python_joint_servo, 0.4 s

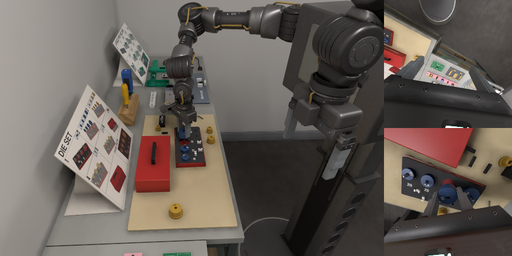R joints 87 45 -118 109 -62 -11 -48, 448 -326 86, 0 0 -100, 33 -94 0, 42. L joints 146 34 -121 136 -60 33 -171, 371 230 422, 0 0 -100, 0 100 0, 110. Torso joints 877. Base. Camera 713 523 755, -27 -76 -59, -95 32 2
right.servo_j([1.516, 0.789, -2.052, 1.901, -1.082, -0.200, -0.833])
right.gripper.move(0.042)
left.servo_j([2.541, 0.588, -2.110, 2.373, -1.040, 0.583, -2.987])
left.gripper.move(0.110)
torso.move(0.877)
base.move(0.000, 0.000, 0.000)

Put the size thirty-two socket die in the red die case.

right.servo_j([1.441, 0.770, -2.060, 1.833, -1.025, -0.235, -0.883])
right.gripper.move(0.032)
